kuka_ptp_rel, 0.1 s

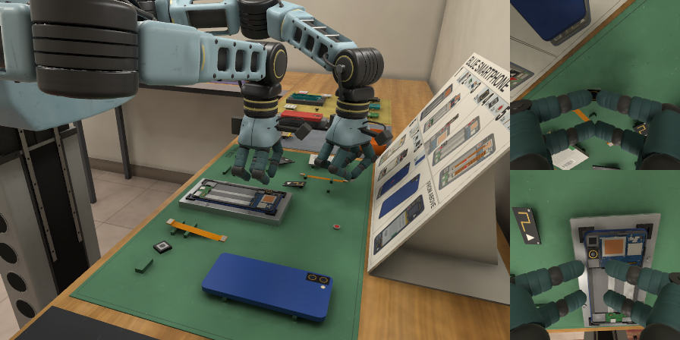R joints 92 10 -99 89 -89 82 -9, 435 31 38, 1 -1 -100, -4 -100 1, 18, tips 19 -17 109, 19 17 109, -19 17 109, -19 -17 109. L joints 98 19 -115 63 -73 73 -88, 582 132 25, 0 0 -100, -62 -79 0, 3, tips 19 9 109, 19 -10 110, -19 -6 108, -19 6 107. Torso joints 656. Base. Camera 619 -554 349, -28 86 -42, 95 32 2

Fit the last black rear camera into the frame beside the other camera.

R: PTP_REL {A1 0.61, A2 3.23, A3 0.04, A4 3.88, A5 0.02, A6 0.19, A7 2.51}
R: GRIP(23.0)
L: PTP_REL {A1 0.60, A2 0.47, A3 0.32, A4 1.74, A5 -0.27, A6 0.27, A7 -2.10}
L: GRIP(0.0)
